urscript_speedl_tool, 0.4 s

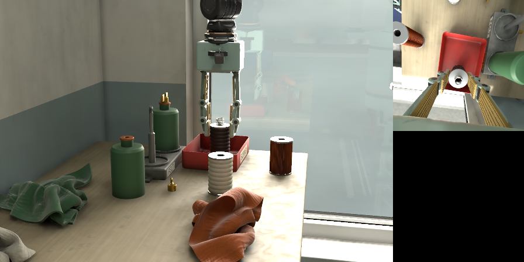R 66 349 1450, 0 100 -1, -97 0 23, 57. Base. Camera 436, 0 24 97, 100 0 0

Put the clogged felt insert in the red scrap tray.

speedl(in_tool([0.000, 0.000, 0.002, -0.01, 0.00, 0.00]), a=5)
rq_move(154)
set_base([0.000, 0.000, 0.000])
